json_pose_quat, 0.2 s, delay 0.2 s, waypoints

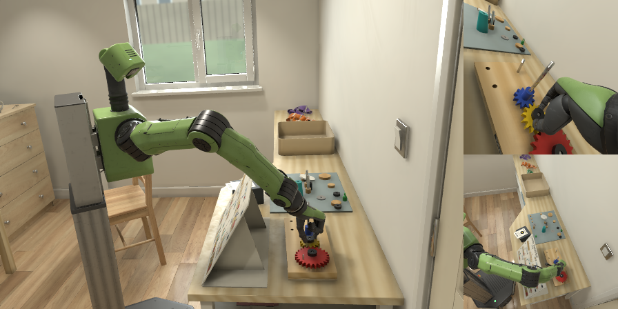R 514 -480 66, 1 1 -100, 100 10 1, 10, tips 15 31 124, 15 67 125, 7 44 66, -10 41 58. Base. Camera -103 -1413 737, 35 88 -32, 92 -39 -6
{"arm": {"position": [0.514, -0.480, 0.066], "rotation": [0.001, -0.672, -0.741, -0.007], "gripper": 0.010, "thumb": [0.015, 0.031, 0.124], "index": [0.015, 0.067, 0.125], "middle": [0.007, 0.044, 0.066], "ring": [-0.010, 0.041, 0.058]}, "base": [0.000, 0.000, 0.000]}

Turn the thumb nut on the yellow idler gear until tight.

{"arm": {"position": [0.515, -0.480, 0.067], "rotation": [0.002, -0.669, -0.743, -0.009], "gripper": 0.008, "thumb": [0.015, 0.029, 0.124], "index": [0.015, 0.069, 0.125], "middle": [0.007, 0.045, 0.065], "ring": [-0.010, 0.043, 0.057]}, "base": [0.000, 0.000, -0.001]}
